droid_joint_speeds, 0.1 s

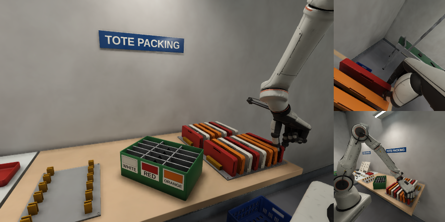R joints 44 19 127 -80 42 112, 333 -428 68, 0 -2 -100, -33 -94 2, 7, tips 21 44 177, 22 83 178, 9 62 103, -14 57 92, -30 56 83. Torso joints 542. Base. Camera 146 399 395, 74 -62 -24, -64 -77 2

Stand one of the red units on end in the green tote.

[0.00, -0.03, 0.01, 0.03, 0.01, -0.04, 1.00, 0.010, 0.011, -0.008, 0.006, -0.016, -0.005, 0.000, 0.001, -0.020, 0.000, 0.000, -0.021, 0.002, 0.005, -0.017, 0.000, 0.000, 0.000, 0.00]
